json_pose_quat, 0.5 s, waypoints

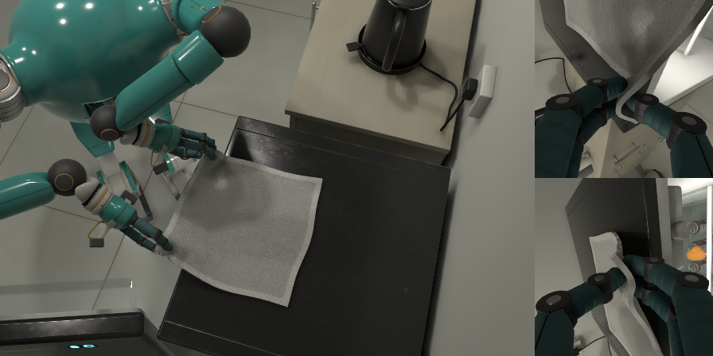R 590 -53 911, 72 46 -53, -44 -29 -85, 0, tips 0 -6 142, 12 7 145, -12 5 144. L 429 121 896, 33 72 -61, -34 -52 -79, 0, tips 0 7 146, 12 -5 147, -12 -5 147. Camera 1015 -43 1984, -39 21 -90, 48 88 0
{"right": {"position": [0.590, -0.053, 0.911], "rotation": [0.427, -0.767, 0.417, -0.236], "gripper": 0.000, "thumb": [0.000, -0.006, 0.142], "index": [0.012, 0.007, 0.145], "middle": [-0.012, 0.005, 0.144]}, "left": {"position": [0.429, 0.121, 0.896], "rotation": [0.433, -0.867, 0.233, -0.076], "gripper": 0.000, "thumb": [0.000, 0.007, 0.146], "index": [0.012, -0.005, 0.147], "middle": [-0.012, -0.005, 0.147]}}

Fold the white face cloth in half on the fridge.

{"right": {"position": [0.594, -0.077, 0.974], "rotation": [0.409, -0.785, 0.403, -0.231], "thumb": [0.000, 0.016, 0.129], "index": [0.012, -0.013, 0.135], "middle": [-0.012, -0.014, 0.135]}, "left": {"position": [0.449, 0.093, 0.932], "rotation": [0.348, -0.906, 0.230, -0.069], "thumb": [0.000, -0.025, 0.124], "index": [0.012, 0.021, 0.132], "middle": [-0.012, 0.021, 0.132]}}
